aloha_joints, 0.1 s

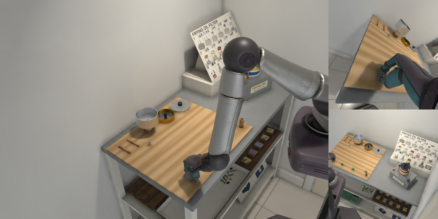R joints -28 60 10 109 79 -46 -21, 475 171 888, 5 -4 -100, 84 -53 6, 7, tips 14 34 124, 23 55 126, 6 57 125, -10 41 62, -21 40 56. Torso joints 835. Base. Camera 198 854 1769, 39 -71 -59, -90 -42 -8
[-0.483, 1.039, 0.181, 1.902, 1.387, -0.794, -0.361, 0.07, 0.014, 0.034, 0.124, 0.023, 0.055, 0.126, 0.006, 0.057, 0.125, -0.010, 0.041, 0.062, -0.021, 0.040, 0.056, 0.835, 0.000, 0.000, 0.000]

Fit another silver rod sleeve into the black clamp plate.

[-0.479, 1.009, 0.187, 1.915, 1.406, -0.794, -0.384, 0.00, 0.016, 0.042, 0.121, 0.022, 0.051, 0.124, 0.006, 0.054, 0.124, -0.010, 0.041, 0.059, -0.021, 0.040, 0.054, 0.835, 0.000, 0.000, 0.000]
